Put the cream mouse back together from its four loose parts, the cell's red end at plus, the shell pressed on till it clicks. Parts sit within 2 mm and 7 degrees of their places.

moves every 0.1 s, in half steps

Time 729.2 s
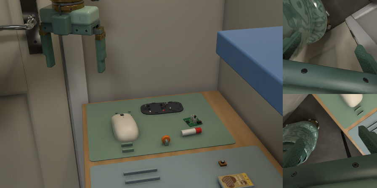C527 R464572425500600500596500471110e443495359 L270685400502600506418498558110e246573358

R500500500500500500496
R510504501500504500500e510508501
R526512505500512500491e526522503
R549522512500520500500e545542507
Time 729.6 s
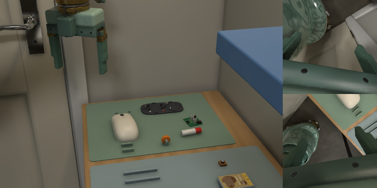C527 R467574426500600500594500465097e446497359 L270685400502600506418498558110e246573358

R572532519500530500489e554548521
R588540523500538500500
R598546524500542500490
R604548525500542498500
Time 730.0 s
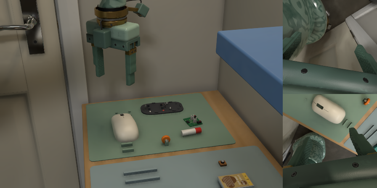C527 R487583430499600500580500440076e457505366 L270685400502600506418498558110e246573358

R606548525500544498489
R606548525500544498500
R608548525500544498489
R604546525500544498500
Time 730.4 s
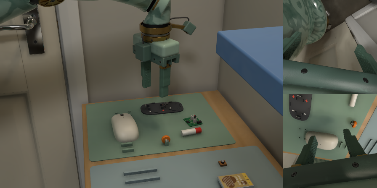C527 R509593436499600499557500418054e466516380 L270685400502600506418498558110e246573358

R596542524500540498500e528560570
R584542520502536496496e524562565
R565548516502528496500e516558552
R543548511502518498500e509550539
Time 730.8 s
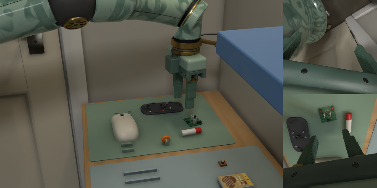C527 R525603439499600500536500407050e471529394 L270685400502600506418498558110e246573358

R521542507e510542521
R507530505500502498500e505528505
R502514502e500512496
Re500502498
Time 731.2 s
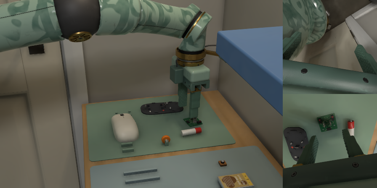C527 R527609440500600500534500406050e472535397 L270685400502600506419498558110e246573358

hold
R500500500
R500504500
R500516502
R500526502502498500500e500518500
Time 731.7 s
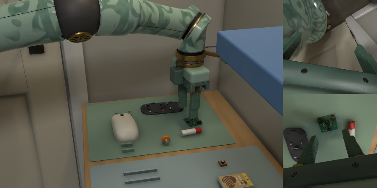C527 R527609440500600500534500406050e472536397 L270685400502600506418498558110e246573358

R500528500e502520496
R500528500
R500524500500500498500
R498518500
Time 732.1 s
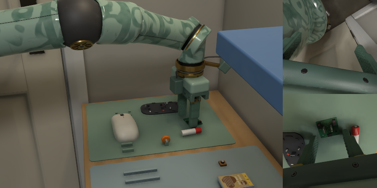C527 R527616440500600500535500406050e473539398 L270685400502600506418498558110e246573358

R498510498
R500502500
R500500500500500500487
hold
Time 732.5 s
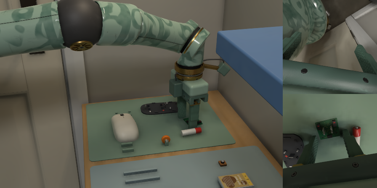C527 R527618440500600500535500406042e473540398 L270685400502600506418498558110e246573358

hold
hold
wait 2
R500486500
R500468500
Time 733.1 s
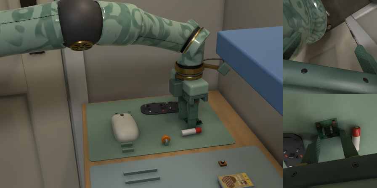C527 R527617440500600500535500406039e473539397 L270685400502600506418498558110e246573358

R498452504
R493446509500502500500
R481456528500510500500
R470472549500518500500
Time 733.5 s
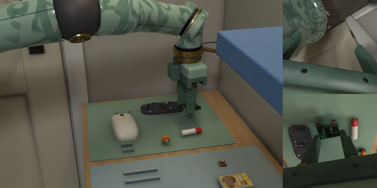C527 R525607443500600501532501405039e472535396 L270685400502600506418498558110e246573358

R460486566500524500500
R457498569500526502500
R465512558500520502500e493502537
R477524538500512500500e499512526
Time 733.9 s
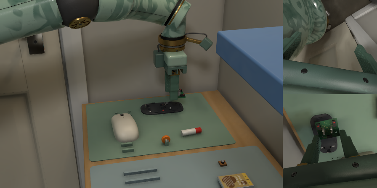C527 R517606457500600500516500401039e470532405 L270685400502600506418498558110e246573358

R488528519500506500500e498512516
R495524507e499510510
R498512502e502508502
hold
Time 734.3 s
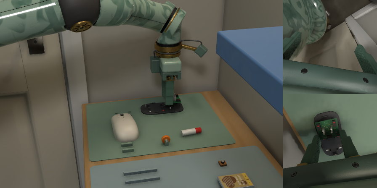C527 R515611459500600500513500401039e470534407 L270685400502600506418498558110e246573358

hold
hold
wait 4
R498506500
R498514502
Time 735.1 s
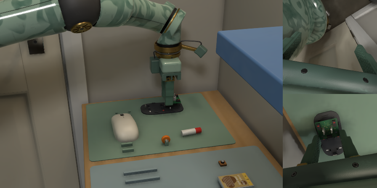C527 R515612459500600500513500401039e470534407 L270685400502600506418498558110e246573358

R498518502
R498514500
R498512500
R500512500
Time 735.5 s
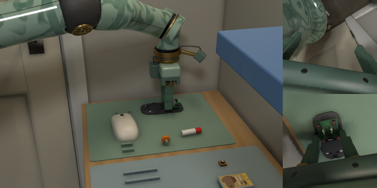C527 R515615460500600500513500401039e470536408 L270685400502600506418498558110e246573358

R500508500
hold
hold
R500498498500500500508
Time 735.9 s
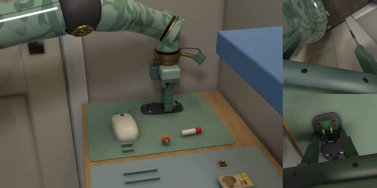C527 R515616460500600500513500401039e470536408 L270685400502600506418498558110e246573358

hold
hold
R498494500
R498480500
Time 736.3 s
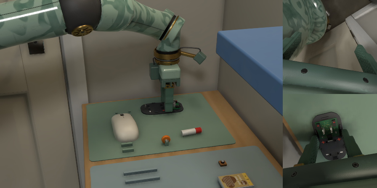C527 R515615459500600500513500401047e470536408 L270685400502600506418498558110e246573358

R500466498
R499456492500494500500
R498452480500480500496
R497466457500454500500
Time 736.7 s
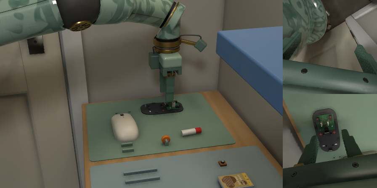C527 R515606456500600500524500403043e471532403 L270685400502600506418498558110e246573358

R495484437500428500494
R495498427500416500500
R493500425500414500497
R493500423500414500500
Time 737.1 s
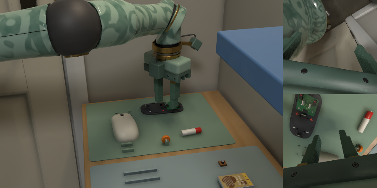C527 R514605441500600501576500434038e473538384 L270685400502600506418498558110e246573358

R493500423500414500497
R495500423498414500500
R495502423498416500500e480602445
R496502429498424500500e479576459
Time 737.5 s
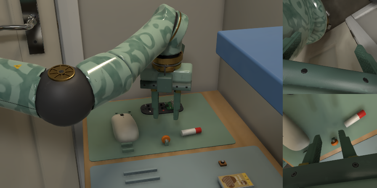C527 R513605425500600502600500491035e470559368 L270685400502600506418498558110e246573358

R497502437496436500500e480556469
R497508461498458500500
R498516482498480500497
R499512494498494500497
